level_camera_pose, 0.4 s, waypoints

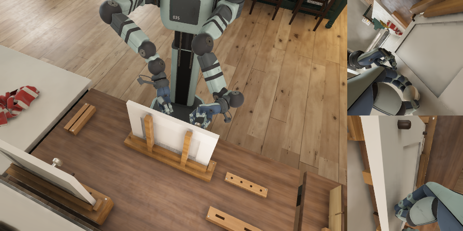R 4 713 511, 35 1 -94, 0 100 1, 0, tips 11 34 104, 20 39 104, 5 41 105, -9 35 51. L 122 719 469, -42 0 -91, 91 -6 -42, 24, tips 13 -21 104, 20 -57 105, 5 -57 105, -9 -36 47. Base. Camera 1007, 3 81 58, 100 -4 0
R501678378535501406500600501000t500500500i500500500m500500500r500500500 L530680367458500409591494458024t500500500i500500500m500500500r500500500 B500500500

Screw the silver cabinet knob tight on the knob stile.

R501678377535501406500600501000t501504499i501502500m501498500 L531680367458500409591497458025t500501500i500499500m500499500 B500499500
